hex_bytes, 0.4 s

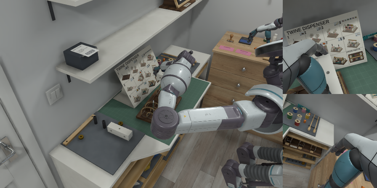R 857 744 1510, 0 100 0, -69 0 72, 119, tips 21 -14 152, 30 130 154, 6 130 155. L 172 838 1226, 10 95 28, 89 4 -45, 119, tips 22 26 145, 31 -140 147, 7 -140 149. Base. Camera 1034, 0 63 78, 100 1 0

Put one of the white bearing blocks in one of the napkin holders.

8008008008008008000008008008008008008008008008008147DD7E08008008000008008008007FE80C800800800800800800800
